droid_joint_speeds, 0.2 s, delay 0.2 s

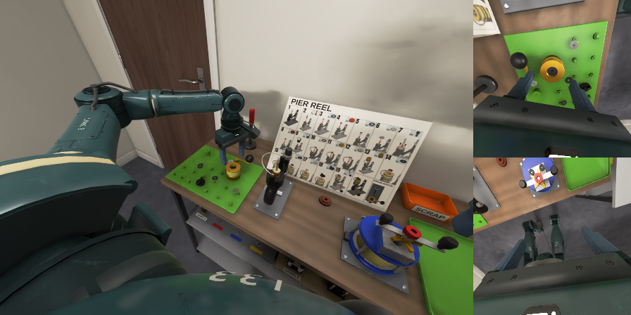R joints 131 45 -94 119 -53 98 -105, 317 -154 317, 0 0 -100, 0 -100 0, 110. L joints 94 64 -97 101 91 -86 -67, 454 336 102, 0 0 -100, -97 24 0, 71. Torso joints 334. Base. Head 37 40. Camera 97 51 484, 61 46 -64, 60 -80 0

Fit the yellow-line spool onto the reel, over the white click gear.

[-0.01, 0.00, -0.01, 0.01, -0.01, -0.01, 0.00, 0.00, -0.04, -0.04, -0.21, -0.04, -0.06, 0.24, 0.05, 0.36, 0.005, 0.000, 0.000, 0.00, 0.00, 0.00]
